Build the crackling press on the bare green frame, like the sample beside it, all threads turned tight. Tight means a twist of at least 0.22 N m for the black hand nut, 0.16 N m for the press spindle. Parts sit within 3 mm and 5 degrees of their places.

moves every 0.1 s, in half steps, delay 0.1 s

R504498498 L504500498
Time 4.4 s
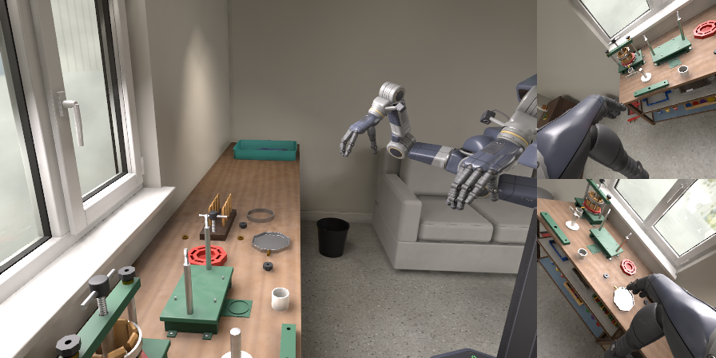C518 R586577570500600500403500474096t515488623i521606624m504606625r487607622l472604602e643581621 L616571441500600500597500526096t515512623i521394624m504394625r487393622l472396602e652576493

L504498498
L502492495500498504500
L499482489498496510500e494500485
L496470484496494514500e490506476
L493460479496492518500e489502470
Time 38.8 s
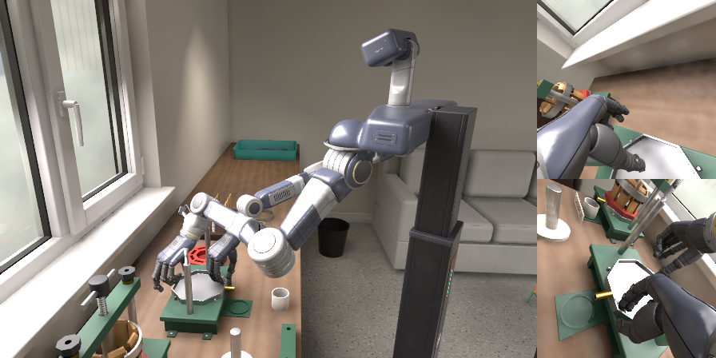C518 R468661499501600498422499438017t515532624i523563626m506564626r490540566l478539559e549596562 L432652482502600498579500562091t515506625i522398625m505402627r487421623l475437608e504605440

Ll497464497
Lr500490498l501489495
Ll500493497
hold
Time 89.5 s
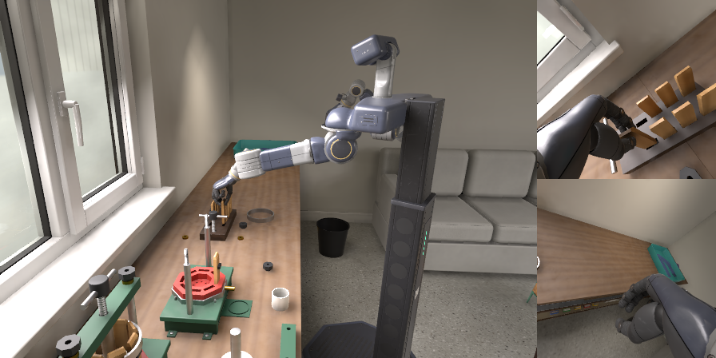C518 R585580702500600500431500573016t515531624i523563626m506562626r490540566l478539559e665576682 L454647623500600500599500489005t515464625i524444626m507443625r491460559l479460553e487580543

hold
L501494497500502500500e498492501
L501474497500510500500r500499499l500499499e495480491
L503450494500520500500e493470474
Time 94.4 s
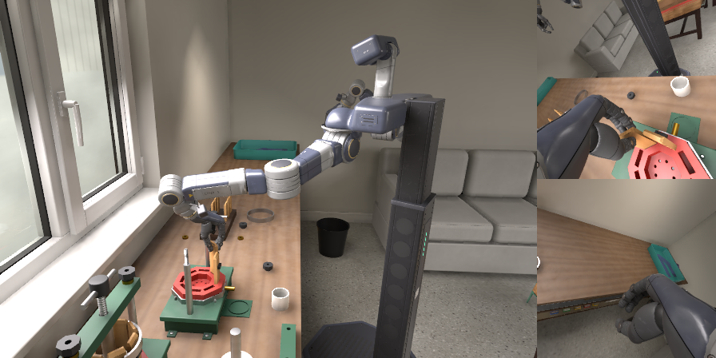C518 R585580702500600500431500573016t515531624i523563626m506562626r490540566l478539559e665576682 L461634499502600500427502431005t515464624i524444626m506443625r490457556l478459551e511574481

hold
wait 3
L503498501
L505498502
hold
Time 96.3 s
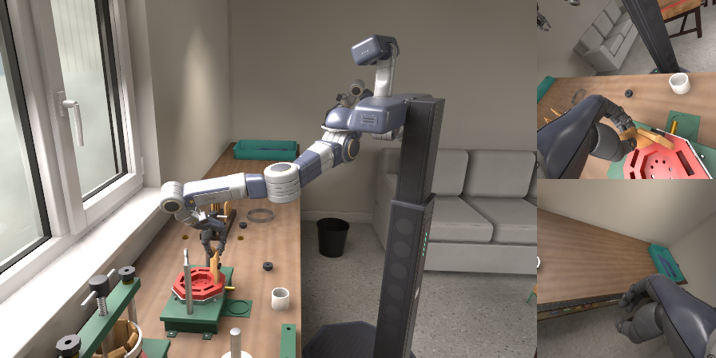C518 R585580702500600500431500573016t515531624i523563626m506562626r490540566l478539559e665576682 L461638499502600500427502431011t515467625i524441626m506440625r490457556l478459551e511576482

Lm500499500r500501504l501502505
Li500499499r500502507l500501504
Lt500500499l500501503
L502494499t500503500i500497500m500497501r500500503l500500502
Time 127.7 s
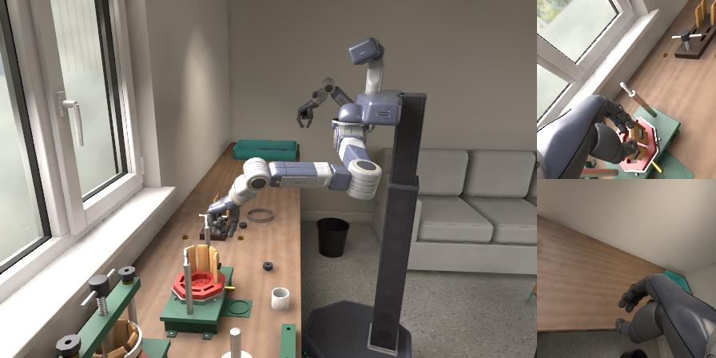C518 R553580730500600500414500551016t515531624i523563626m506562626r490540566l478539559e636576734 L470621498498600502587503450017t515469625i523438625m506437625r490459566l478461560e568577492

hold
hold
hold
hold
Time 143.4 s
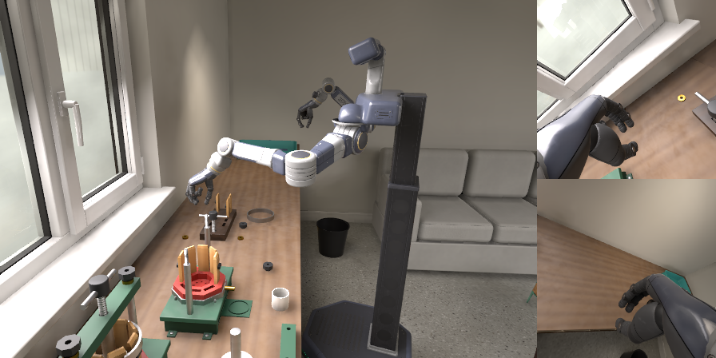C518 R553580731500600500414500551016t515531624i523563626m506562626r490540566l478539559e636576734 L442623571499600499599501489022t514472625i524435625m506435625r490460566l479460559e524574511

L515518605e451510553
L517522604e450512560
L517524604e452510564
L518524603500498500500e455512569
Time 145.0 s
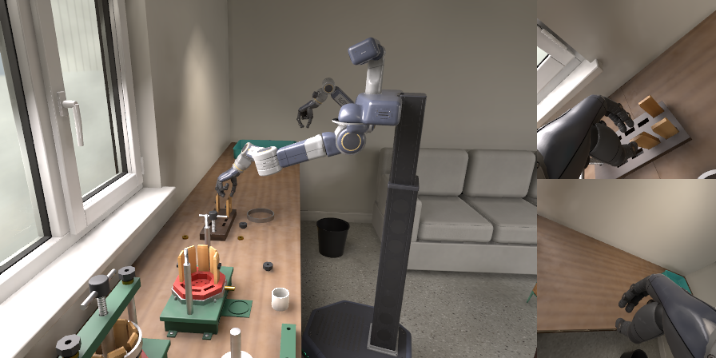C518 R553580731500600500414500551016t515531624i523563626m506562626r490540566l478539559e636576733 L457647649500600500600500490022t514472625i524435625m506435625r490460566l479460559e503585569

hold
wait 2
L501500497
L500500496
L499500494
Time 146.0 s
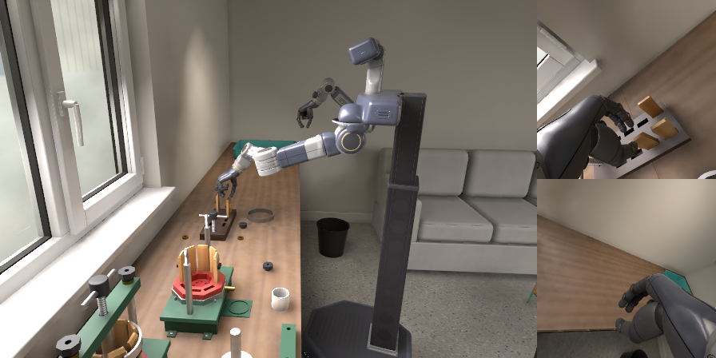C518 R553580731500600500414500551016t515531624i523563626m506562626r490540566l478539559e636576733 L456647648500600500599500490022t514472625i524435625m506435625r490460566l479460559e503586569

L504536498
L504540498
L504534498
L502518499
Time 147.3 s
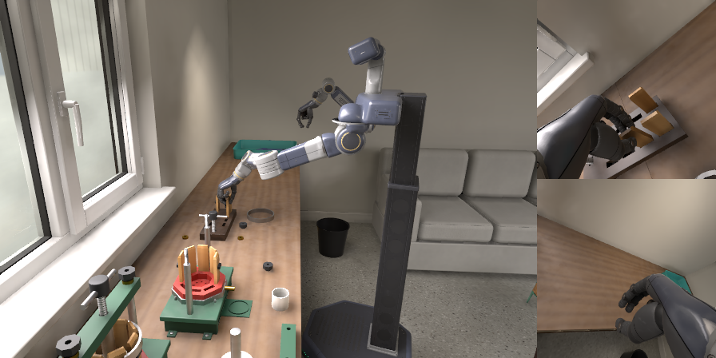C518 R553580731500600500414500551016t515531624i523563626m506562626r490540566l478539559e636576733 L457656648500600500600500490008t515465625i524441625m506442626r490460566l479460559e504589570

Lt500497499i500501500m500502499
Lt500491497i499502499m500504498r500500499
Lt501485495i499503498m500507497r500500497l500500498
L503496496t502483495i498506498m500508497
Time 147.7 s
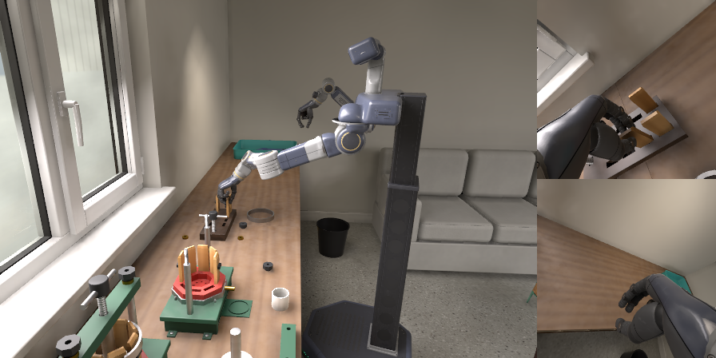C518 R553580731500600500414500551016t515531624i523563626m506562626r490540566l478539559e636576733 L457656648500600500599500490006t515464624i524442626m506443626r490460565l479460559e504589570

L503484496t502485495r500500497l501500497
L501468497i499507497m499508496r500500497
L502460499t501486495i499507497l501499498
L501462497r500500497l500500498e493480499
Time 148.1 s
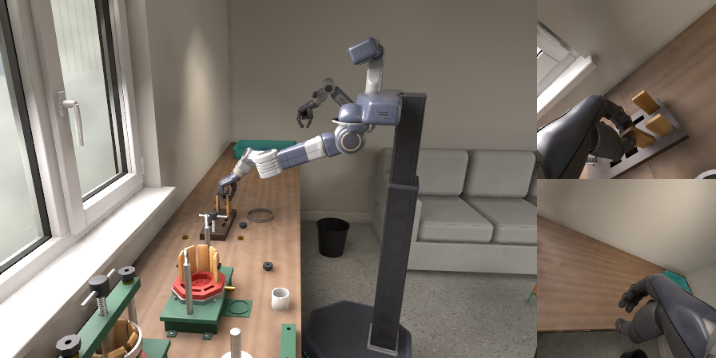C518 R553580731500600500414500551016t515531624i523563626m506562626r490540566l478539559e636576733 L457651648500600500599500490005t516463624i524442625m507443626r490460561l479460556e504588569

L501476497
Lr500499497l500500498
hold
L501498497
L502496495r500499498l500499498
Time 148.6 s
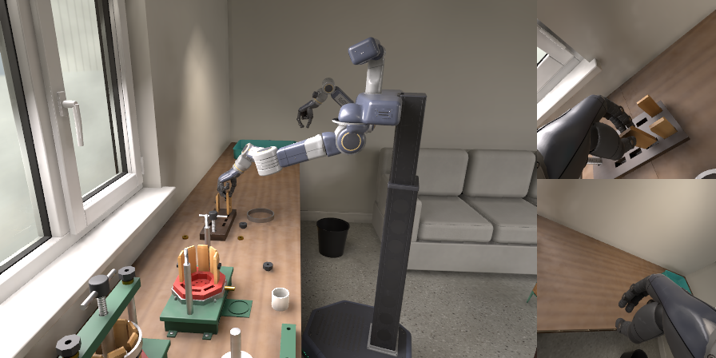C518 R553580731500600500414500551016t515531624i523563626m506562626r490540566l478539559e636576733 L457647648500600500600500490005t515463624i524442625m506443625r490459558l479460553e503585569

L501480484
L499462469
L500450444r499498499l500499499
L498446420e500476423
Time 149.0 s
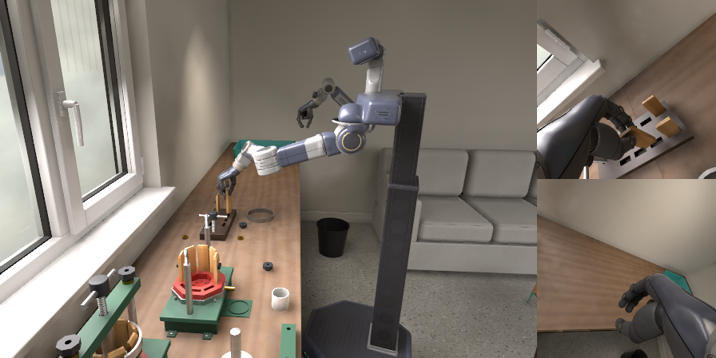C518 R553580731500600500414500551016t515531624i523563626m506562626r490540566l478539559e636576733 L457643645500600500600500490005t515463624i524442625m506443625r490459556l478459551e502584565

L497446409e505472416
L497448404e513476417
L495450405e520480417
L496452407e525478419
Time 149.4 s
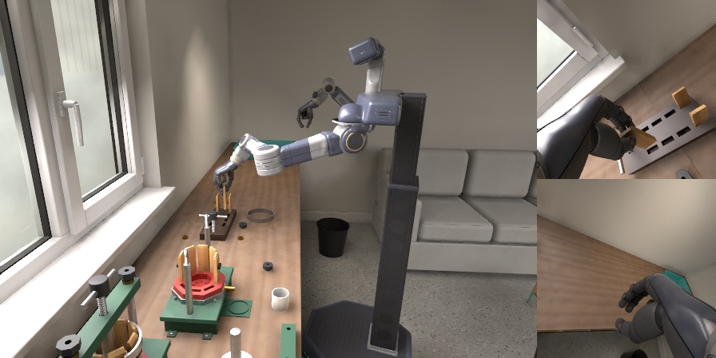C518 R553580731500600500414500551016t515531624i523563626m506562626r490540566l478539559e636576733 L455630623500600500600500490005t515463624i524442625m506443625r490457556l478458551e505577542

L495450405500498500500e530478423
L497452404500496500500e532478431
L496454403500490500500e535478434
L496454403500486500500e535480443
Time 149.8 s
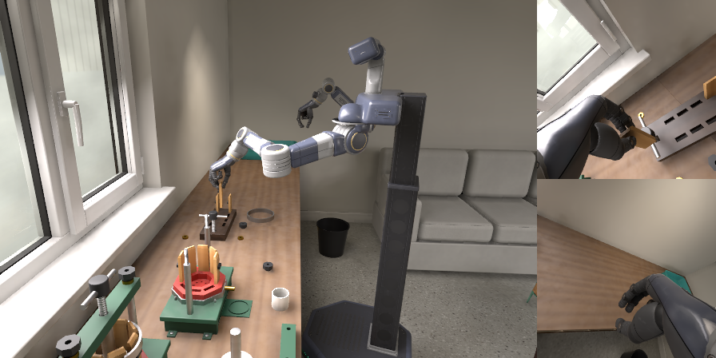C518 R553580731500600500414500551016t515531624i523563626m506562626r490540566l478539559e636576733 L454620603500600500600500493005t515463624i524442625m506443625r489457556l478458551e512573525

L496456403499484498500e537480446
L494456403499484498500e537480454
L494456403500484500500e541484454
L494458403498484501500e539480459
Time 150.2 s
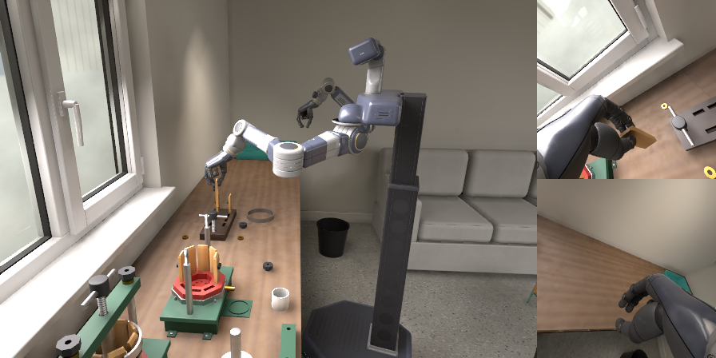C518 R553580731500600500414500551016t515531624i523563626m506562626r490540566l478539559e636576734 L452611584500600500600500503005t515463624i524442625m506443625r489457556l478458551e518569516

L496460403498484501500e539484463
L495460401500484500500e540482465
L493462402500484500500
L493462402500484500500
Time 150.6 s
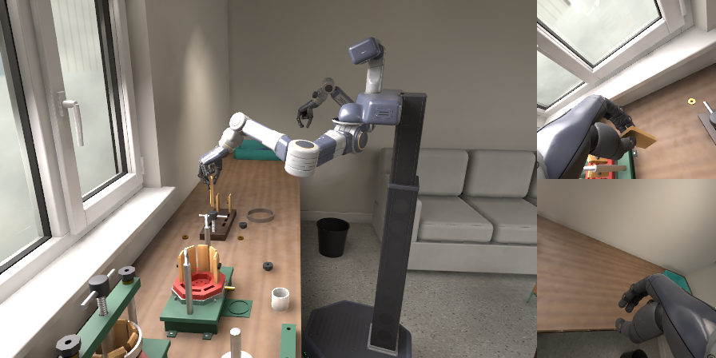C518 R553580731500600500414500551016t515531624i523563626m506562626r490540566l478539559e636577734 L450601559500600500599500517005t515463624i524442625m506443625r489457556l478458551e530565505

L493462400500484500500
L494466399498484501500e529484482
L494468399498484501500e527482483
Re502498499 L493470400500484500500e523484488
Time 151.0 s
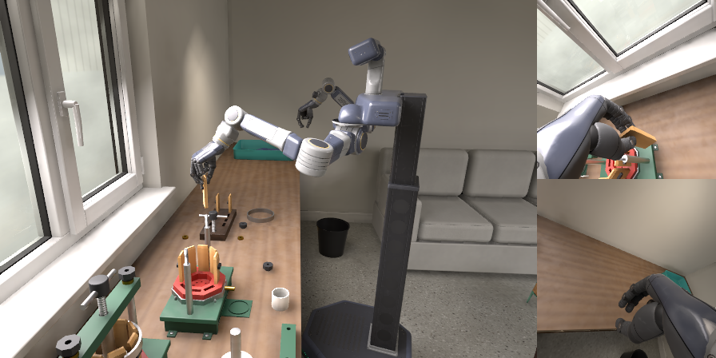C518 R553580731500600500414500551016t515531624i523563626m506562626r490540566l478539559e636576733 L448593537499600499596501529005t515463624i524442625m506443625r489457556l478458551e537562500

L493474400500484500500e518490491
L492474398498484501500e515490494
L491480396498484501500e511488494
L491486396500484500500e504492498
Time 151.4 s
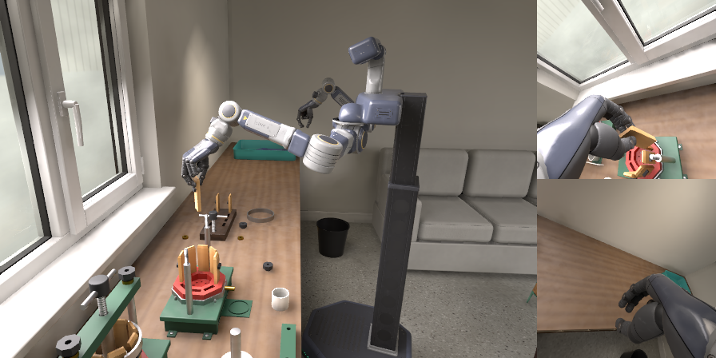C518 R553581731500600500414500551016t515531624i523563626m506562626r490540566l478539559e636576734 L445588514500600499591500541005t515463624i524442625m506443625r489457556l478458551e541560498

L491496396500484500500e500496500
L492514398498484501500t500486495m500507497e498506501
L491534410498484501500e496514502
L491560423498484501500
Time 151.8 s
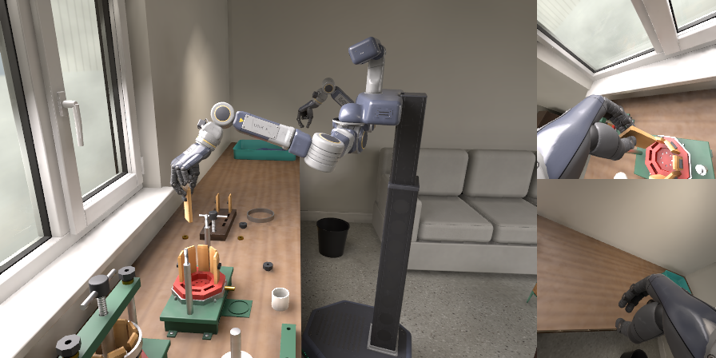C518 R553580731500600500414500551016t515531624i523563626m506562626r490540566l478539559e636576733 L442589491500600499586500552005t515463624i524442625m507443625r489457556l478458551e541560498

L493582447498486501500
L496594471498490501500
L500602487e503546501
L502600495
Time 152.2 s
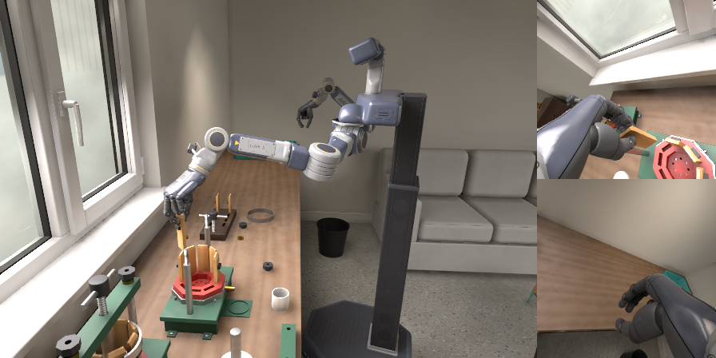C518 R553580731500600500414500551016t515531624i523563626m506562626r490540566l478539559e636576734 L441605481500600499581500559005t515463624i524443625m507443626r489457556l478458551e540568499

L502588499501498502500
L503576501
L503558501
L503540501
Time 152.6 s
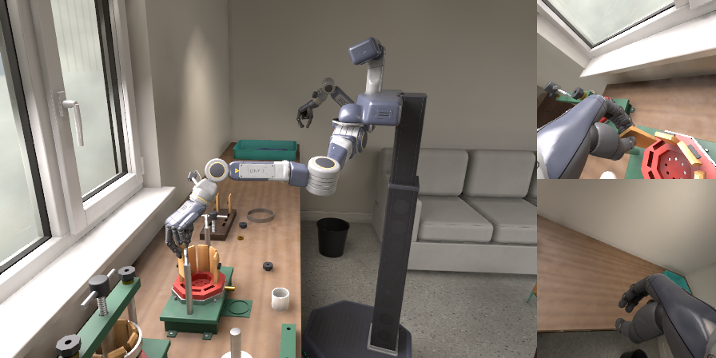C518 R553580731500600500414500551016t515531624i523563626m506562626r490540566l478539559e636576733 L441627480500600500580500560005t515463624i524443625m507443626r489457556l478458551e541580500

L501518502
hold
hold
hold
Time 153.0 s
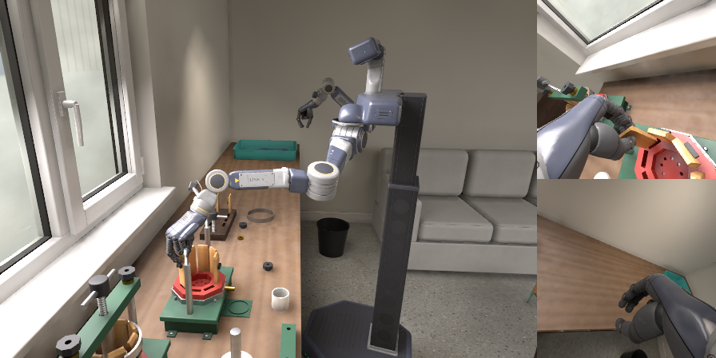C518 R553580731500600500414500551016t515531624i523563626m506562626r490540566l478539559e636576733 L440631480500600499580501560005t515463624i524443625m507443626r489457556l478458551e541581501

hold
L503498501
L504498503
hold
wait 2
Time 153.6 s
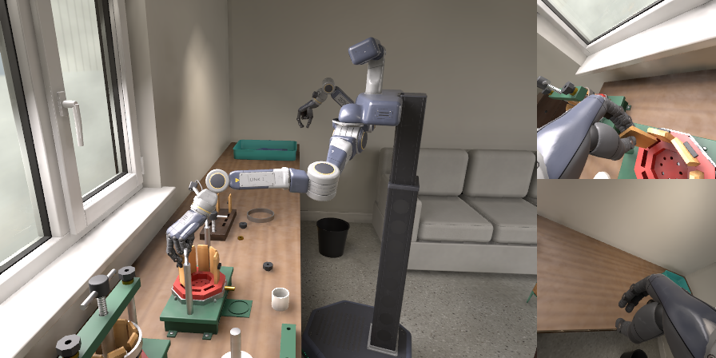C518 R553580731500600500414500551016t515531624i523563626m506562626r490540566l478539559e636576733 L440631481500600499580501560005t515463624i524443625m507443626r489457556l478458551e541581501

L499500507497498499500
L497502511e492492502
L498504510497498499500
L502504504
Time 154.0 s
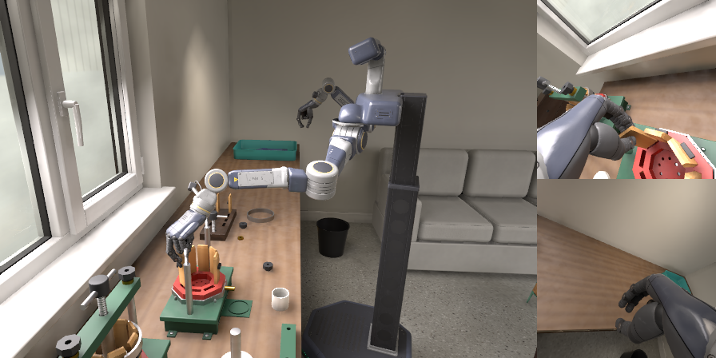C518 R553580731500600500414500551016t515531624i523563626m506562626r490540566l478539559e636576734 L440632482500600497579501561005t515463624i524443625m507443626r489457556l478458551e540580501

L503508501
L504512498
hold
hold
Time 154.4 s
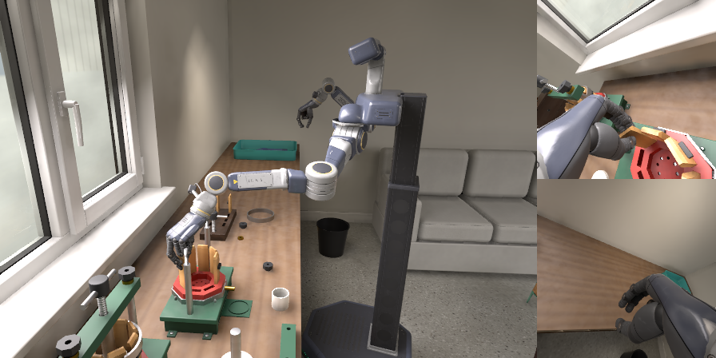C518 R553580731500600500414500551016t515531624i523563626m506562626r490540566l478539559e636576734 L440634482501600497579501561005t515463624i524443625m507443626r489457556l478458551e540581501

L503498501
hold
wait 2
L502506499
L502514499
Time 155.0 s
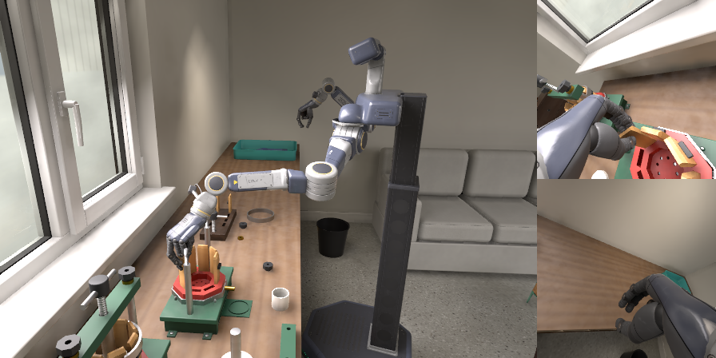C518 R553580731500600500414500551016t515531624i523563626m506562626r490540566l478539559e636576734 L440635482500600497579501561005t515463624i524443625m507443626r489457556l478458551e540582501

L501516502
L503514501t501489497i499504499m499506498
L503508501t500496499i500501499m500502499
Lt500501500i500499500m500499500
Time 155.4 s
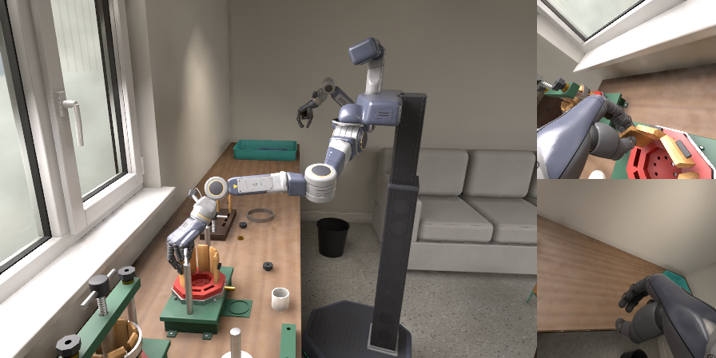C518 R553580731500600500414500551016t515531624i523563626m506562626r490540566l478539559e636576734 L440638482501600497579501561006t515463625i524442625m507443626r489457556l478458551e540583502

Lt500502500i500498500m500498500
Lt500503500i500497500m500497500
Lt500503500i500496500m500496500
Lt500503500i500498500r500501501l500501501
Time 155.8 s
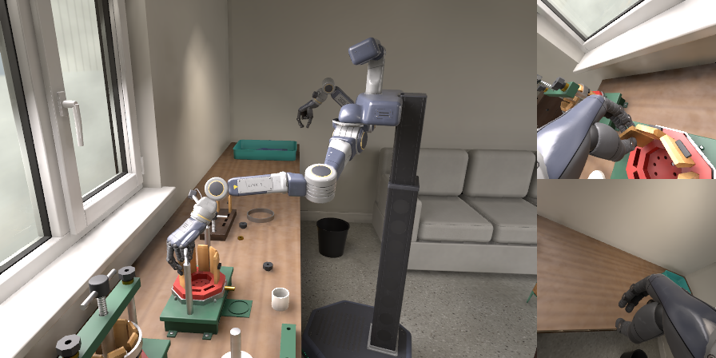C518 R553580731500600500414500551016t515531624i523563626m506562626r490540566l478539559e636576734 L440638482501600497579501561013t515467625i524439625m507439626r489457556l478458551e540583502

Lm500498499r500501502
L502494499t500503499i500498500m500497499r500502506l501502505
L502474499t500504500i500497501m499497500r500501504l501501504
L503450501t500503500i500497500r501503504l501501506
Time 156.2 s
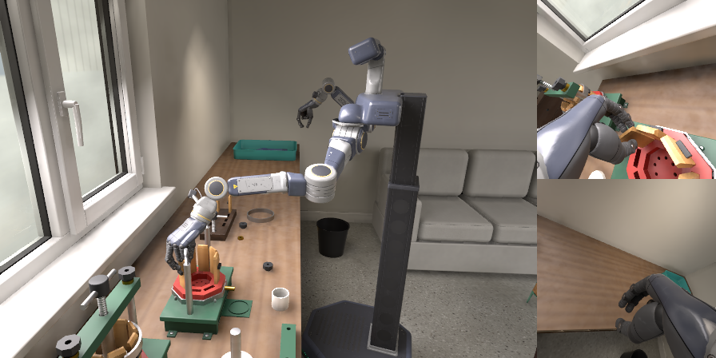C518 R553580731500600500414500551016t515531624i523563626m506562626r490540566l478539559e636576734 L440637482501600497579501561018t515469624i524437625m507436625r490459560l478460554e540583502

L501436511r501502503
L497436524r500501503l501501503e491466496
L495450555e488470499
L493466585r500500502l500500501e487484505
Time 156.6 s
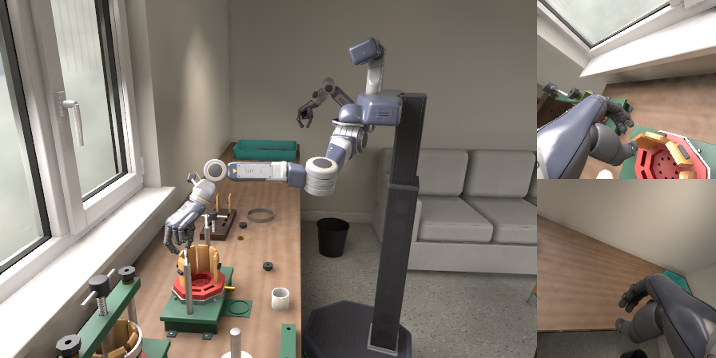C518 R553580731500600500414500551016t515531624i523563626m506562626r490540566l478539559e636576734 L439624486500600497579502561022t515471624i524435625m506435626r490461564l479461559e540578500

L494482600r500499502e476492510
L495492607e473496514
L498498607502502499500e473500517
L500502606502506499500e474504518
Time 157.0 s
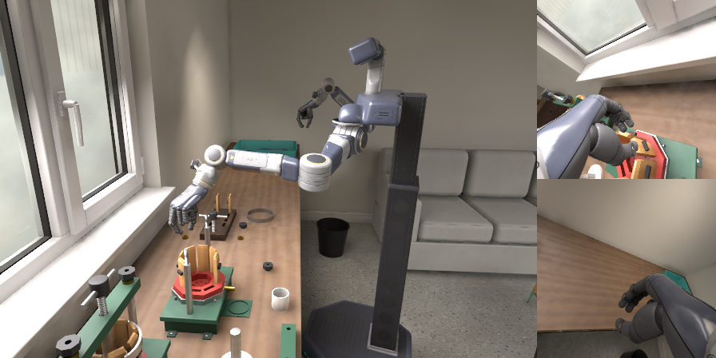C518 R553580731500600500414500551016t515531624i523563626m506562626r490540566l478539559e636576734 L438621509500600497579501561022t515472624i524435625m506435626r490460566l478461559e536575502

L500506606500512500500e472504519
L501508608502516499500e469508523
L500508606502518499500e468510526
L501508606500518500500e470504525
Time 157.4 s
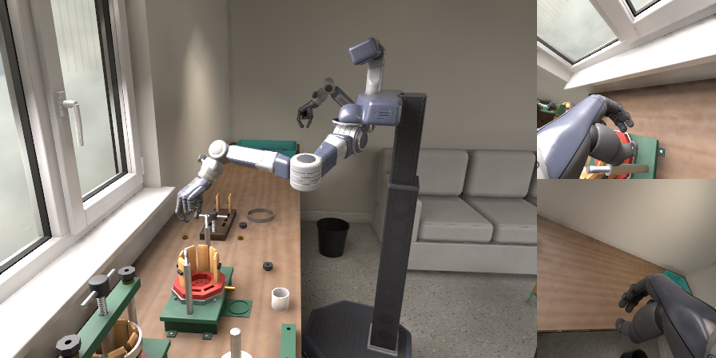C518 R553580731500600500414500551016t515531624i523563626m506562626r490540566l478539559e636576733 L438623533500600498585501553022t515472624i524435625m506435626r490460566l478461559e530576507

L502510607501518502500e466504529
L502512607503518501500e464508535
L503514605502520499500e465508537
L503514605500520500500e462508543
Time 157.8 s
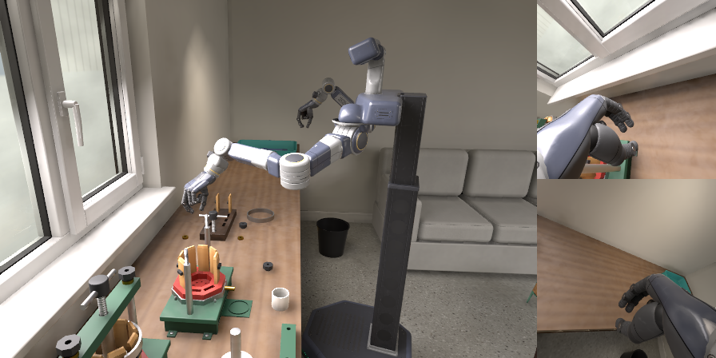C518 R553580731500600500414500551016t515531624i523563626m506562626r490540566l478539559e636576734 L438625557500600498591501540022t515472624i524435625m506435626r490460566l478461559e522578513

L503516605500518500500e462508547
L503516605502518499500e462508552
L503516605502518499500e464508553
L505518604501518502500e465506557
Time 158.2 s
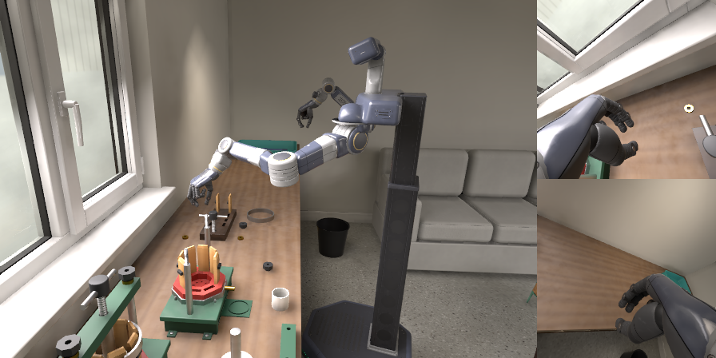C518 R553580731500600500414500551016t515531624i523563626m506562626r490540566l478539559e636576733 L439630583500600499597500525022t515472624i524435625m506435626r490460566l478461559e512580527

L505518604501518502500
L505518604502518499500
L505520604502518499500
L505520604501518502500e475504572
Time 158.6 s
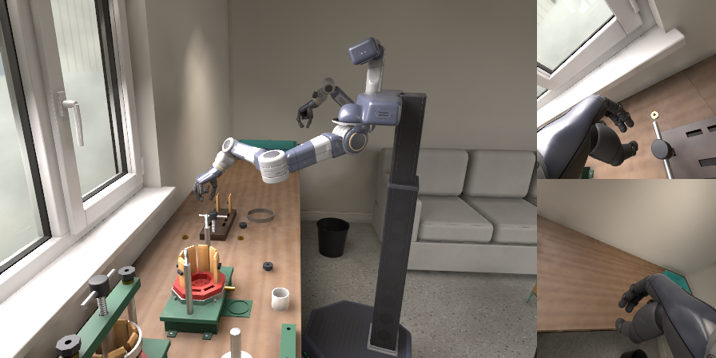C518 R553580731500600500414500551016t515531624i523563626m506562626r490540566l478539559e636576733 L440634604500600499599500513022t515472624i524435625m506435626r490460566l478461559e507581537

L505520604501518502500e479502572
L506518601501518502500e482504577
L507520603502518499500e489508578
L507522603502518499500e491504586
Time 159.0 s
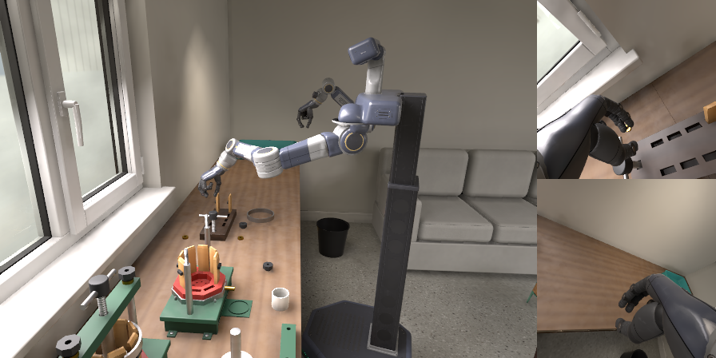C518 R553580731500600500414500551016t515531624i523563626m506562626r490540566l478539559e636576733 L441639631500600499600500497022t515472624i524435625m506435626r490460566l478461559e502583558

L506522601501514502500e497504590
L505520599501508502500e504504597
L506520589e511502594
L505516574
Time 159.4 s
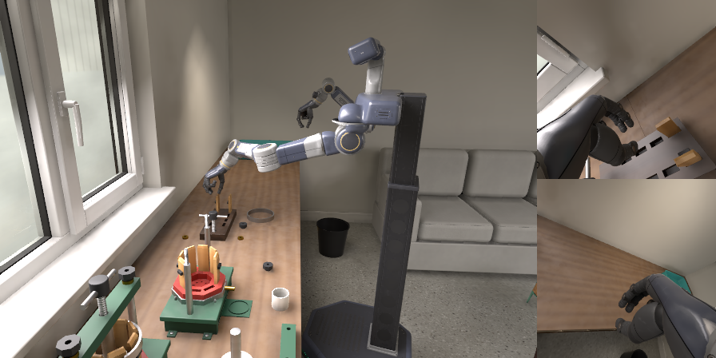C518 R553580731500600500414500551016t515531624i523563626m506562626r490540566l478539559e636576733 L443644651500600499599499490022t515472624i524435625m506435626r490460566l478461559e502583574

L505512556
L504508538
L502504517
hold
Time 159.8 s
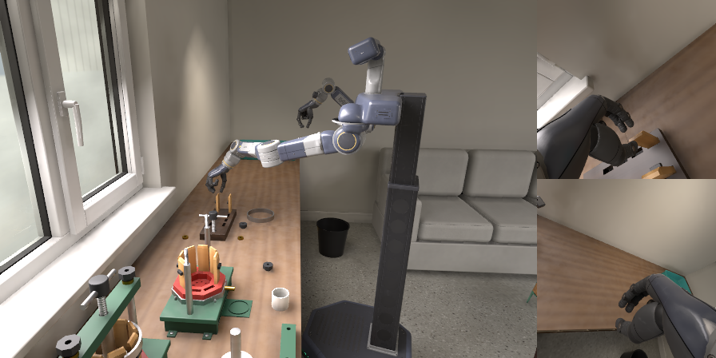C518 R553580731500600500414500551016t515531624i523563626m506562626r490540566l478539559e636576733 L443647662500600499600500490022t515472624i524435625m506435626r490460566l478461559e506583589

hold
hold
hold
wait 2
L502498495
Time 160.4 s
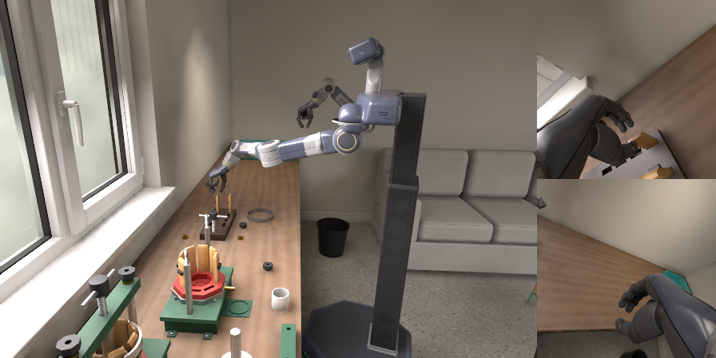C518 R553580731500600500414500551016t515531624i523563626m506562626r490540566l478539559e636576733 L443647662500600500600500490022t515472624i524435625m506435626r490460566l478461559e506583590

hold
hold
hold
L501518497500502500500
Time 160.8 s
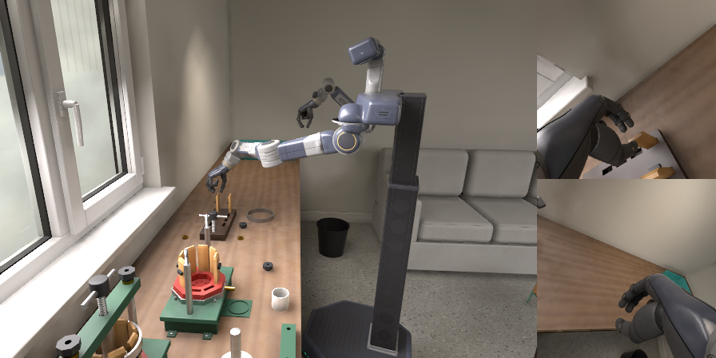C518 R553580731500600500414500551016t515531624i523563626m506562626r490540566l478539559e636576733 L443647662500600500600500490022t515472624i524435625m506435626r490460566l478461559e506583589

L501538497
L501542497
L501534497
L501518497
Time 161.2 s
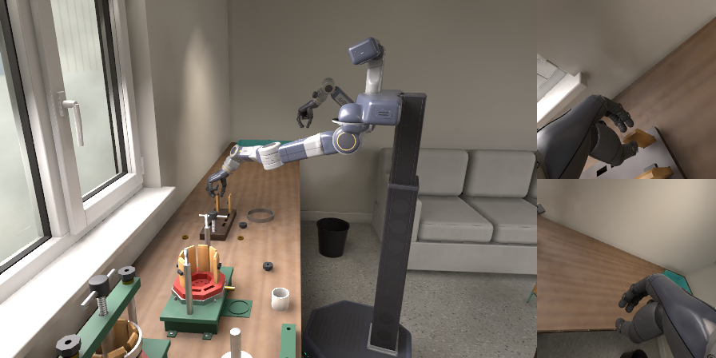C518 R553580731500600500414500551016t515531624i523563626m506562626r490540566l478539559e636576733 L443653662500600499599500489022t515472624i524435625m506435626r490460566l478461559e508586591

L503504496
hold
Lt500496500i500503500m500505500
Lt500495500i500504500m500506500
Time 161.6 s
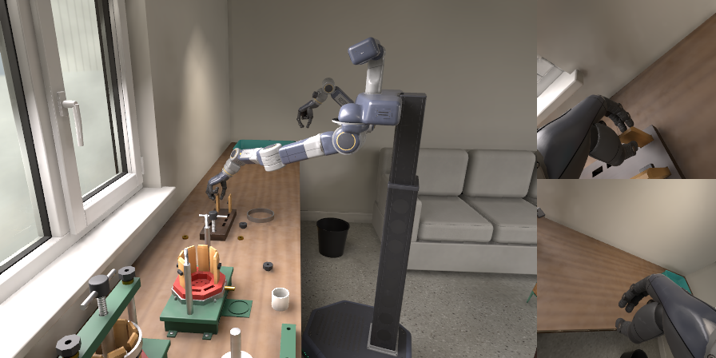C518 R553580731500600500414500551016t515531624i523563626m506562626r490540566l478539559e636576733 L443656662500600500599500489022t515471624i524435625m506435626r490460566l478461559e508588591

Lt500495500i500504500m500506499
Lt500495500i500504500m500506499
Lt500496500i500504500m500505500
Lt500495500i500504500m500505500
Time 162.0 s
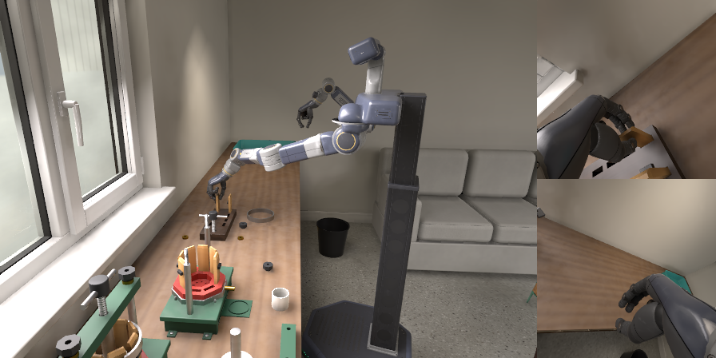C518 R553580731500600500414500551016t515531624i523563626m506562626r490540566l478539559e636576733 L443656662500600500599500489009t515466625i524440625m506443625r490460566l478461559e508588591

Lt500500499i500505500m500499500
Lt500500499i500505500
Lt500494499i500501500m500503499
Lt501487497i499501499m500507498r500500498l500500499
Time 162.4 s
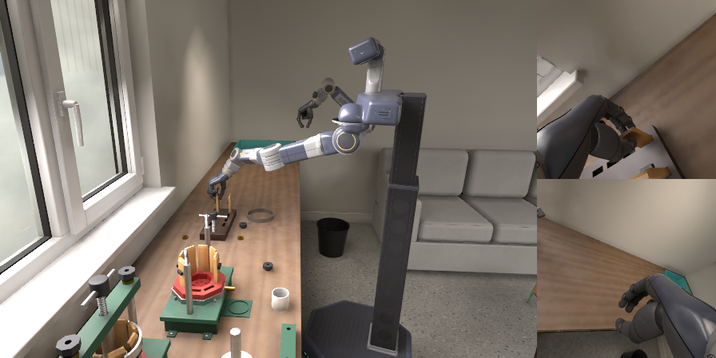C518 R553580731500600500414500551016t515531624i523563626m506562626r490540566l478539559e636576733 L443656662500600500599500489008t515466625i524444626m506442626r490460566l478461559e508588591

Lt502483495i498504498m500509497r500500497l501500497
Lt502484494i498506497m499509496r500500497
L501496497i499507497r500500497l501499497
L501484497t501485495r500500497
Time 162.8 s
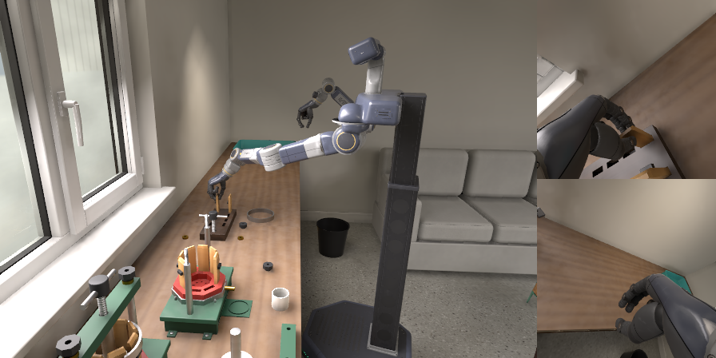C518 R553580731500600500414500551016t515531624i523563626m506562626r490540566l478539559e636576733 L443656662500600500599500489005t516463624i523442626m507444626r490460563l479461557e508588591

L501468497r500500497l500500498
L503460496r500500497l500500498
L504460498e492480493
L504474498r500499498l500499498e495484498
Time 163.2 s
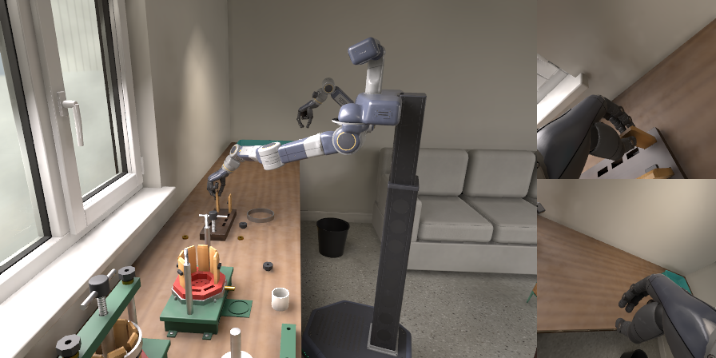C518 R553580731500600500414500551016t515531624i523563626m506562626r490540566l478539559e636576733 L443650662500600500599500489005t516463624i524443625m506444626r490460560l479460554e507586590

hold
hold
Lt500485495r499499498l500499498
L501494497
